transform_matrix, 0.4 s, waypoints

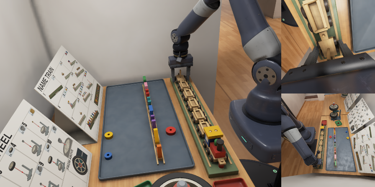R 301 -358 37, 1 -1 -100, 100 1 1, 63. Base. Camera 518 661 601, -1 -85 -52, -99 7 -10
matrix: -0.014 1.000 0.007 0.301 1.000 0.014 -0.009 -0.358 -0.009 0.007 -1.000 0.037; gripper: 0.063
base: 0.000 0.000 0.000

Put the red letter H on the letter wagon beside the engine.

matrix: -0.015 1.000 0.006 0.301 1.000 0.015 -0.009 -0.358 -0.010 0.006 -1.000 0.090
